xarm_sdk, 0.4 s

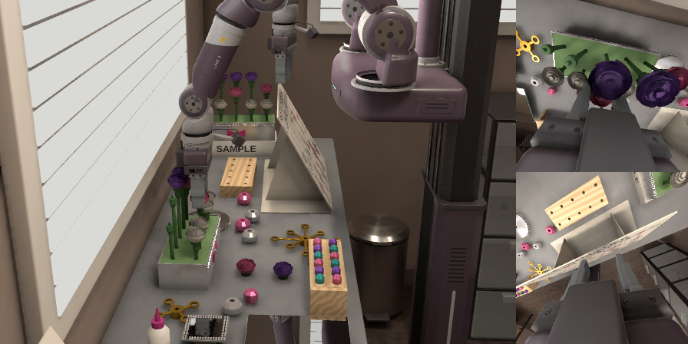R 270 -359 308, 0 0 -100, -26 -97 0, 51. L 446 190 158, -1 1 -100, 0 -100 -1, 40. Base. Camera 249 1563 741, 5 -93 -35, -100 -5 0
right.set_servo_cartesian([270.2, -358.8, 308.5, -179.9, 0.2, -15.2])
right.set_gripper_position(459)
left.set_servo_cartesian([446.0, 190.2, 157.7, -179.6, 0.5, 0.0])
left.set_gripper_position(362)
base.move(0.0, 0.0, 0.0)

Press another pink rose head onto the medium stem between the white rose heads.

right.set_servo_cartesian([269.3, -359.1, 308.7, -179.9, 0.2, -15.2])
left.set_servo_cartesian([443.6, 190.1, 145.7, -179.7, 0.5, 0.0])
left.set_gripper_position(14)
base.move(0.0, -0.1, 0.0)
